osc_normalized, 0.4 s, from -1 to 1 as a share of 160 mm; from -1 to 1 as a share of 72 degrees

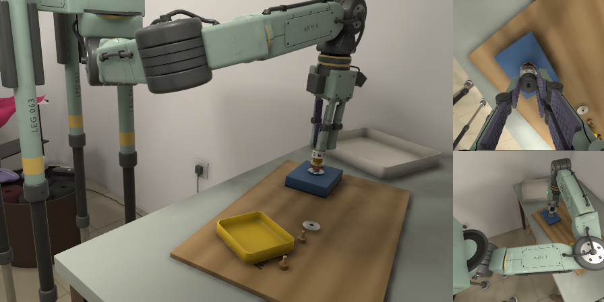R 664 184 112, 0 -1 -100, 87 -49 0, 23. Base. Camera 917 -552 348, -52 78 -35, 82 58 7

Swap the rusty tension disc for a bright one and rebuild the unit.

[0.004, -0.004, -0.009, 0.000, 0.000, -0.025, 0.36, 0.000, 0.000, 0.000]
